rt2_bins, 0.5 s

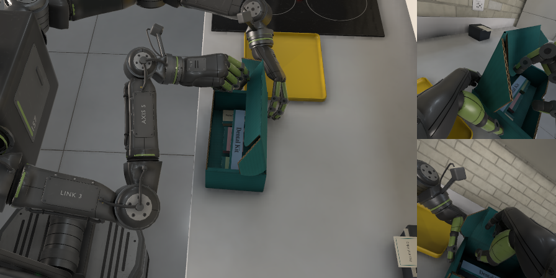R 530 87 141, 60 15 -78, 80 -3 60, 31, tips 15 15 124, 15 78 125, 6 44 74, -10 40 66, -21 39 60. L 581 99 55, -41 -62 -67, -83 56 0, 96, tips 15 12 123, 21 -97 126, 4 -106 126, -13 -107 122, -28 -104 102. Base. Camera 506 -711 1023, -2 58 -81, 100 5 0

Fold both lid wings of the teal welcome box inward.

0 117 128 131 128 128 128 170 128 128 128 128 128 129 128 128 128 128 128 128 128 128 128 128 128 128 128 128 128 0 128 128 128 128 128 128 128 128 128 128 128 128 128 128 128 128 128 128
